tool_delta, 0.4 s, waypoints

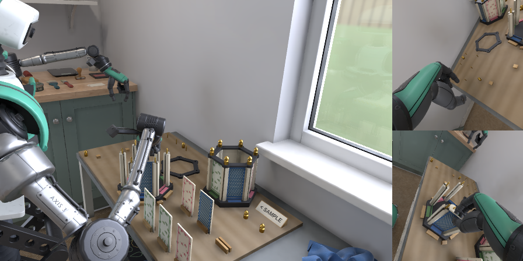R -147 480 871, -3 99 10, -21 -11 97, 0, tips 16 43 123, 21 57 124, 4 56 125, -10 40 66, -21 39 59. L -318 400 1304, -1 100 0, -100 -1 0, 20, tips 15 -22 124, 15 -72 125, 6 -43 74, -9 -40 66, -22 -39 59. Base. Camera 637, 2 38 92, 100 -4 0

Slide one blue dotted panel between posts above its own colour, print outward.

R500499506500500500500t500499500i500501500m500501500r500500500l500500501 L499499499500500500499t500499500i501501500m500500500r500501499l500500500 B500500500
